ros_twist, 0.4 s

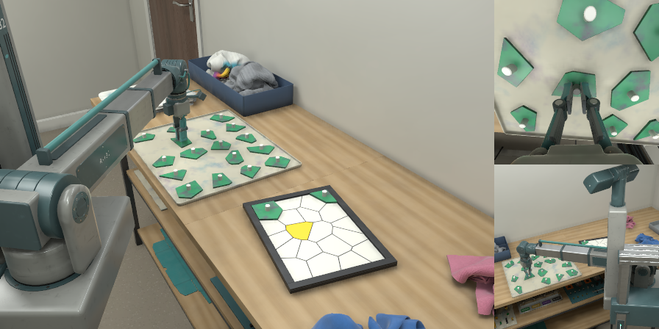R 181 753 29, 0 0 -100, 65 -76 0, 12. Base. Camera 452 -683 743, -3 87 -50, 100 2 -3

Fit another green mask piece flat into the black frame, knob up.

twist: {linear: {x: 0.000, y: -0.001, z: 0.020}, angular: {x: 0.00, y: 0.00, z: 0.00}}
gripper: {position: 0.000}
cmd_vel: {linear: {x: 0.000, y: 0.000}, angular: {z: 0.000}}
